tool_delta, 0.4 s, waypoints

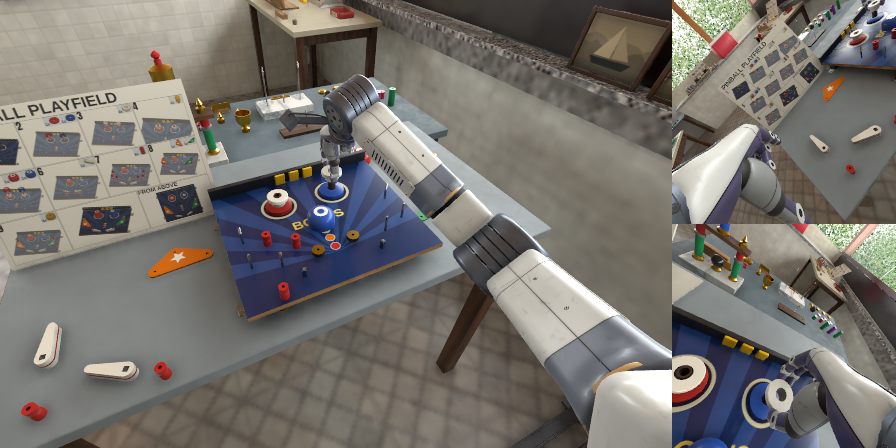R -9 426 614, 0 100 0, -17 0 98, 39, tips 15 19 124, 24 73 125, 6 73 125, -10 43 56, -22 41 51. L -503 328 140, 0 100 0, 12 0 -99, 72, tips 15 13 123, 15 -106 124, 6 -43 75, -10 -40 66, -22 -39 59. Base. Head -13 44. Camera 1334, 0 70 72, 100 0 0

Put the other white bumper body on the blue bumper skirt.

R500502502499502500485t502514498i499492499m500493498r500500500l500500500 L500500500500500500499t500500500i500500500m500500500r500500500l501501500 B500500500
